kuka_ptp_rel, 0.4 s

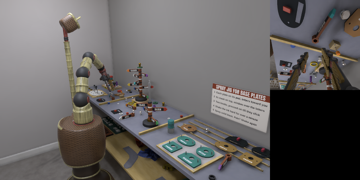R joints -68 29 22 67 -26 78 128, 375 542 124, 31 -38 -87, 77 63 -1, 46. Torso joints 92. Base. Camera 23 -1661 761, 26 92 -28, 96 -29 -5

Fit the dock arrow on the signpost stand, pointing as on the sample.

PTP_REL {A1 0.21, A2 1.56, A3 1.48, A4 0.16, A5 -0.72, A6 -2.82, A7 1.74}
